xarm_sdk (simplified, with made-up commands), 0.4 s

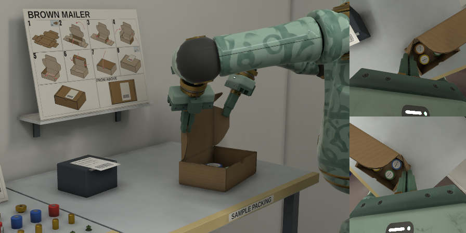R 468 -177 970, 34 29 -89, 63 -78 -1, 2. L 490 74 969, 28 -33 -90, -74 -67 1, 2. Base. Camera -97 1425 1280, 41 -89 -19, -91 -42 1
right.set_servo_cartesian([467.9, -177.4, 969.6, -179.2, -26.5, 38.5])
right.set_gripper_position(17)
left.set_servo_cartesian([490.3, 73.6, 968.9, 179.1, -25.8, -47.7])
left.set_gripper_position(17)
base.move(0.0, 0.0, 0.0)

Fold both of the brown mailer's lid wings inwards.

right.set_servo_cartesian([461.2, -160.1, 969.4, -179.7, -26.3, 12.5])
right.set_gripper_position(23)
left.set_servo_cartesian([480.6, 57.9, 968.7, 179.6, -25.3, -22.2])
left.set_gripper_position(23)
base.move(-0.1, 0.0, 0.0)
